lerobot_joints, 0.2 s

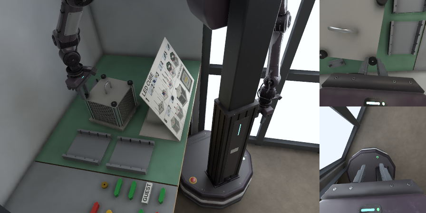R joints -2 16 -127 27 11 -15 -146, -40 -259 592, 0 0 -100, -100 0 0, 40. L joints 49 110 -102 96 -38 8 -55, 163 616 990, 0 1 -100, -73 68 0, 23. Torso joints 939. Base. Camera -733 555 1724, 66 -21 -72, -38 -92 -8
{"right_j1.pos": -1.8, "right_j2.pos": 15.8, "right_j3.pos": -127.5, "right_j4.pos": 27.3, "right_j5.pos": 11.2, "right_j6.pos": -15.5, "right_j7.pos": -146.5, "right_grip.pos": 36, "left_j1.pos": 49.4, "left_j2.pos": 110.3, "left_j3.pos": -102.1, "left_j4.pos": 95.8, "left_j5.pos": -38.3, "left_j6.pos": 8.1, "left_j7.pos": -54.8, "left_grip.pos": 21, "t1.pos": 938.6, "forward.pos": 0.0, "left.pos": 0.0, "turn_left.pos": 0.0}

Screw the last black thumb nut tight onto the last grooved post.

{"right_j1.pos": -1.9, "right_j2.pos": 15.7, "right_j3.pos": -127.4, "right_j4.pos": 27.2, "right_j5.pos": 11.2, "right_j6.pos": -15.4, "right_j7.pos": -146.4, "right_grip.pos": 37, "left_j1.pos": 45.6, "left_j2.pos": 110.1, "left_j3.pos": -100.0, "left_j4.pos": 96.1, "left_j5.pos": -36.4, "left_j6.pos": 8.8, "left_j7.pos": -80.7, "left_grip.pos": 0, "t1.pos": 938.7, "forward.pos": -0.1, "left.pos": 0.0, "turn_left.pos": 0.0}
